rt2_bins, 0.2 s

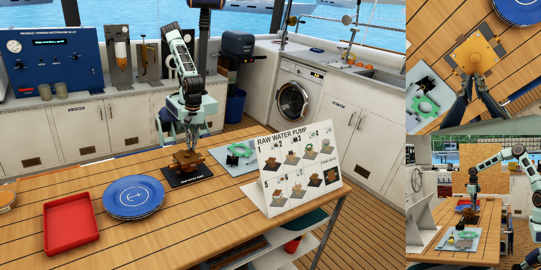R 501 -218 117, 0 0 -100, -40 -92 0, 8. Base. Camera 1385 -662 745, -75 43 -50, 47 88 5

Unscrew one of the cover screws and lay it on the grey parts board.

0 128 128 130 127 128 156 255 128 128 128
